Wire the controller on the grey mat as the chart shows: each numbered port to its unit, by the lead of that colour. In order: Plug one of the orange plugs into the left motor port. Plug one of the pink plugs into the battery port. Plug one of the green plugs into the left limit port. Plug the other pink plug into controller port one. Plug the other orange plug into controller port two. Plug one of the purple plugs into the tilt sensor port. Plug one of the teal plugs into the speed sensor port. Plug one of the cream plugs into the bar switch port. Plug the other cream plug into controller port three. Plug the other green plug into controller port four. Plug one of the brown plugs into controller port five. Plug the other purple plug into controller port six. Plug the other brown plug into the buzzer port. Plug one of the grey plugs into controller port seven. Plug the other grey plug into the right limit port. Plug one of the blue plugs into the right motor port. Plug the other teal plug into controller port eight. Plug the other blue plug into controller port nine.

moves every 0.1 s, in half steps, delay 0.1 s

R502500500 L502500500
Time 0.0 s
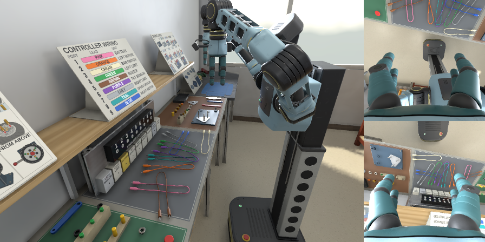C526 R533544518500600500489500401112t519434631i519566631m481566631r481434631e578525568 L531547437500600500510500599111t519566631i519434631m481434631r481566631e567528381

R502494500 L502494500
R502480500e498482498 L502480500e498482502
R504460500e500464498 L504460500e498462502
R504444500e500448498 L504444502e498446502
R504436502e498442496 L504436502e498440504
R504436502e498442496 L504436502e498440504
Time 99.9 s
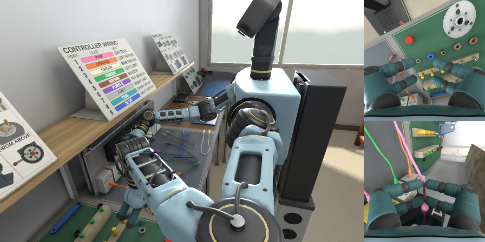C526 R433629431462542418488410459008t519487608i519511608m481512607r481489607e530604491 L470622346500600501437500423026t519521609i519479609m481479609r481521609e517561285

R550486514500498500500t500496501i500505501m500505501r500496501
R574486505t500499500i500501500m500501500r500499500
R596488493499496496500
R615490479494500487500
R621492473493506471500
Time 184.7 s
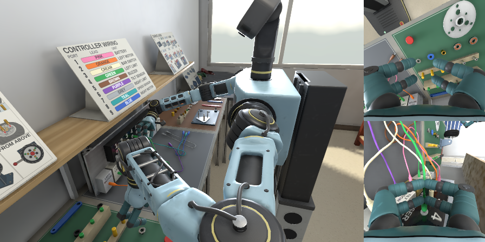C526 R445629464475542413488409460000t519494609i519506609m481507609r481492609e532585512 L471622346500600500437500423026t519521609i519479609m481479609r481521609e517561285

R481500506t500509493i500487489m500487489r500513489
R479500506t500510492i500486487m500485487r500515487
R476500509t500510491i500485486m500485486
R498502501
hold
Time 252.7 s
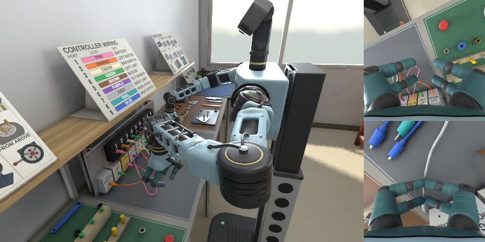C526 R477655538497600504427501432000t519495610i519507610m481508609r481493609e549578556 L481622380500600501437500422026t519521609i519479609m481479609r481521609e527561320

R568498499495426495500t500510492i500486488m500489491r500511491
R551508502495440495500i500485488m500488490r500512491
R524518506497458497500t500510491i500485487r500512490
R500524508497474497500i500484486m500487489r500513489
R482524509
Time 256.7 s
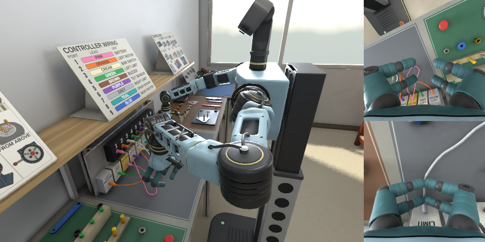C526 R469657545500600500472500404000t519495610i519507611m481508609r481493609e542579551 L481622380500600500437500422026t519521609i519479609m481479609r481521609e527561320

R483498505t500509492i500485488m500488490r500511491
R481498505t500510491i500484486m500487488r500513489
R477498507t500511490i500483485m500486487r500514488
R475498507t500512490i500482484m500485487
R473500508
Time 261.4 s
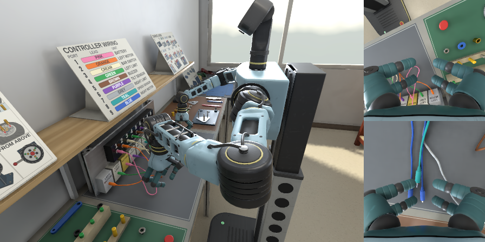C526 R494656528497598479400498505026t519479609i519521609m481522609r481479609e565577562 L481622380500600501437500422026t519521609i519479609m481479609r481521609e527561320

R499526511464502504500
R500536506479500498500
R501540504490498494500
R500536500496498495500
R492524500499498496500
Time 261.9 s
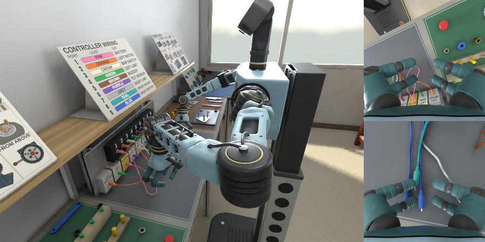C526 R494662529496591459400498506026t519479609i519521609m481522609r481479609e566581561 L481622380500600500437500422026t519521609i519479609m481479609r481521609e527561320

R480512502
R465504502
R457500502
R457498502
R465496502
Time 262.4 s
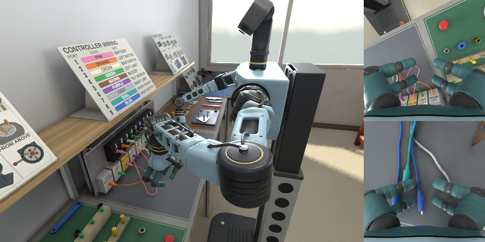C526 R488664529498591459400500505026t519479609i519521609m481521609r481479609e561584559 L481622380500600500437500422026t519521609i519479609m481479609r481521609e527561320

R478484502501502504500
R492470500505500505500e500482508
R504458499521496507500e511468518
R512456497537488506500
R517462493551480502500
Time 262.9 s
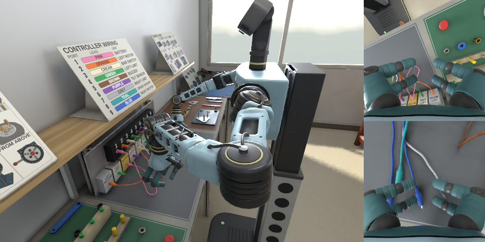C526 R485660530496593464400497504026t519479609i519521609m481521609r481479609e558582558 L481622380500600500437500422026t519521609i519479609m481479609r481521609e527561320

R520470490558474500500
R518478489551476498500
R516482489541482497500
R510488493524488497500
hold
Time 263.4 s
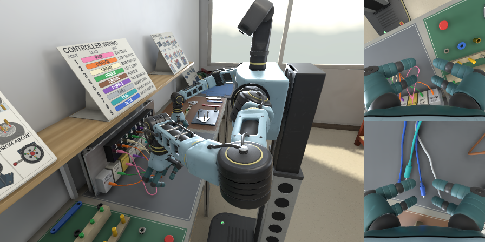C526 R488655529499600496401498488026t519479609i519521609m481521609r481479609e557577560 L480622380500600500437500422026t519521609i519479609m481479609r481521609e527561320

hold
R502500499502500499500
hold
hold
hold
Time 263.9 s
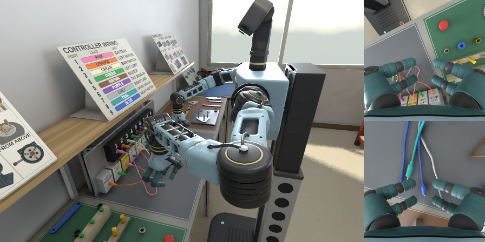C526 R489654528500600500401500487026t519479609i519521609m481521609r481479609e556577559 L481622380500600500437500422026t519521609i519479609m481479609r481521609e527561320

R505512496501494498500t500505500i500495500m500495500r500505500
R509528493505490495500
R512546490508486491500t500505500i500495500
R512556490510486491500t500501499i500498499m500498499
R509554493510490491500t500503498i500495497m500495497r500505497
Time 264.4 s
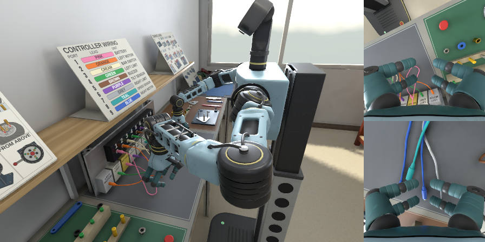C526 R490659528503600502402503482016t519484609i519516609m481517609r481483609e554579558 L481622380500600500437500422026t519521609i519479609m481479609r481521609e527561320

R505544496509494493500t500501499i500498499m500498499r500501499
R504528499t500503499i500496498m500496498r500504498
Rt500499501i500501502m500501502r500499502
hold
Rt500498502
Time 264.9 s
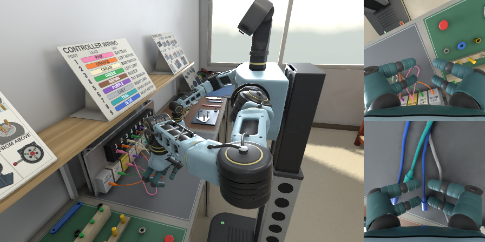C526 R490666527507600507403508478011t519486608i519513608m481514608r481486608e550582555 L480622380500600500437500422026t519521609i519479609m481479609r481521609e527561320

hold
hold
Rt500504501i500495500m500495500r500505500
hold
Rt500504501i500495500m500495500r500505500
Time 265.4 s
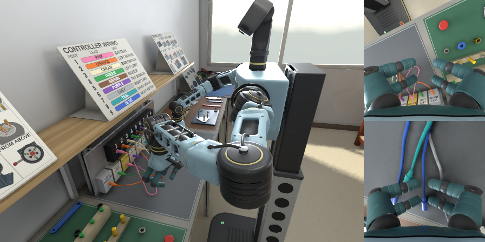C526 R490666527507600507403508478009t519488608i519513609m481513609r481487609e550582555 L481622380500600500437500422026t519521609i519479609m481479609r481521609e527561320

Rt500504500i500495500m500495500r500505500
R502500499t500505500i500495500m500495500r500505500
Rt500505500i500495500m500495500r500505500
Rt500505500i500495500m500501500r500499500
Rt500505500i500495499
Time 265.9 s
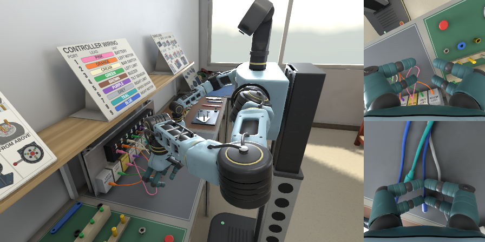C526 R490666527507600507403508479000t519494609i519507610m481508610r481492610e551583555 L481622380500600500437500422026t519521609i519479609m481479609r481521609e527561320

Rt500506499i500494499r500499499
Rt500503497i500495496m500496497r500505497
Rt500503496i500493494m500493496r500507496
Rt500504496
Rt500504497i500494495m500495498r500505498
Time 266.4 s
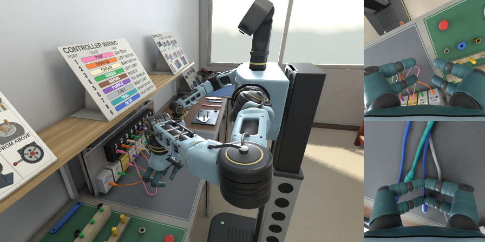C526 R490666527506600507403508479000t519495610i519506610m481508608r481493608e551583555 L481622380500600500437500422026t519521609i519479609m481479609r481521609e527561320

R502498501i500493495m500494497r500506497
R502486501t500505497
R502470501t500505496i500492494m500493496r500507496
R502450501500492500500m500493495r500507495e503474512
R502440499498480501500t500506496i500491493m500492494r500508494
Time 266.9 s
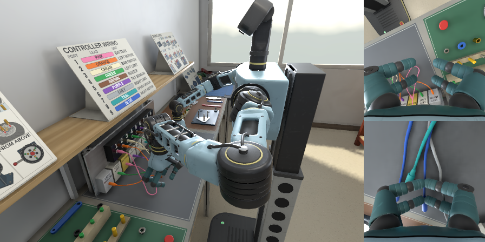C526 R490664527506600507403508478000t519495609i519506610m481507609r481493609e551582555 L480622380500600500437500422026t519521609i519479609m481479609r481521609e527561320

R503442495498456499500t500506496i500490493m500491494
R500454492493436498500t500506495i500490492m500491493r500509493
R496468485491418498500i500489492m500490493
R489482482489410499500t500507495i500489491m500490492r500510492
R483492478487406499500t500507494i500488490m500489491r500511491
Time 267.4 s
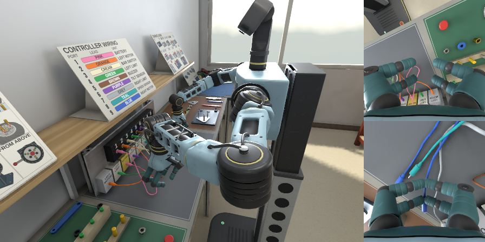C526 R490654525504600506417507445000t519495609i519506610m481507609r481493609e552577558 L481622380500600500437500422026t519521609i519479609m481479609r481521609e527561320

R476500480488406501500
R469504486488414503500t500508494i500487489m500488490r500512490e478496490
R461508494491428505500t500508494
R448512507495450504500t500508493i500486488m500487489r500513489
R434516515499468502500t500509493
